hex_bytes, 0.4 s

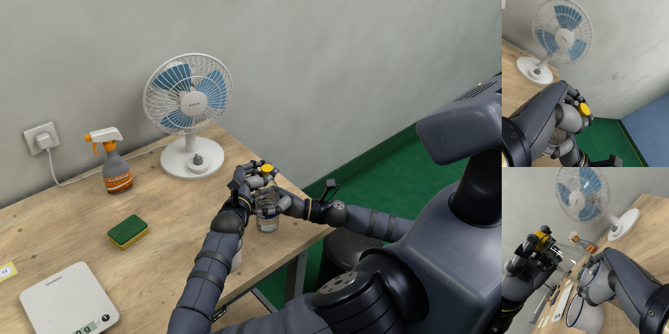R 9 877 849, -87 -8 -49, -49 0 87, 11, tips 15 27 122, 22 58 123, 4 47 124, -13 52 120, -28 74 109. L 51 767 871, 82 9 57, 57 0 -82, 4, tips 16 -35 123, 16 -62 124, 7 -45 69, -10 -40 63, -21 -39 57. Camera 1849, 0 66 75, 100 0 0

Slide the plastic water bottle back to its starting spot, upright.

800800800800800800FEB800800800800800800800800800800800800800800800804800813800800800FFF8047F47FB8008008008007EA7DA8018007E07FA7FE7EB
